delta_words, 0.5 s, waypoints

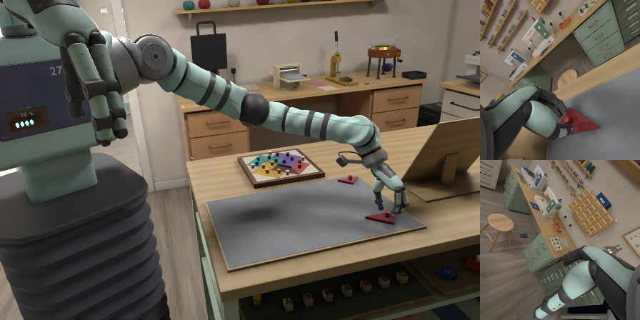R -137 80 310, -1 100 0, 64 0 -77, 81, tips 13 -10 103, 18 89 104, 3 90 105. L 339 483 778, 0 100 0, -64 0 77, 21, tips 13 -22 105, 20 -56 105, 6 -56 105. Base. Camera 522, -2 39 92, 100 6 0

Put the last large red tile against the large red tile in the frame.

R right 0 L down 10 away 1 tipaway 0 close 13t500493500i500507500m500506500 B500500500
